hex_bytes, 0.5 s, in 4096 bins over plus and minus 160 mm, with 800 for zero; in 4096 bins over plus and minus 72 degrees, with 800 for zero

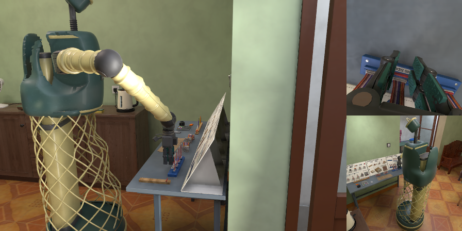R -38 619 1502, -1 100 0, 21 0 98, 29. Base. Camera 675, -1 24 97, 100 2 0

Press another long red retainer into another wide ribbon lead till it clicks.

7D67FD80A800800800D20801800802
